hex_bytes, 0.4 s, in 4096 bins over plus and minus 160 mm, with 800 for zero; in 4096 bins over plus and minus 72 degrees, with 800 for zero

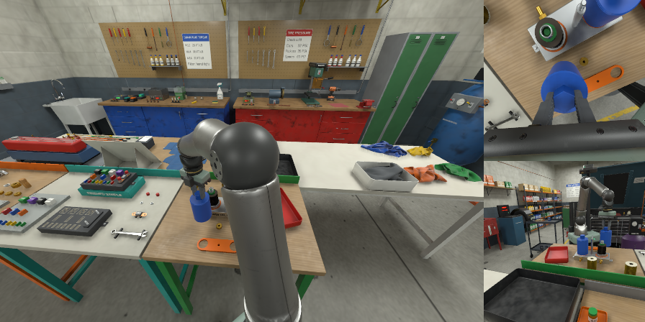R -179 481 487, 0 100 0, 89 0 -46, 31. Base. Camera 694, 0 55 84, 100 0 0

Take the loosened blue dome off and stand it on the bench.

7C4811B04803805913FFF800800800
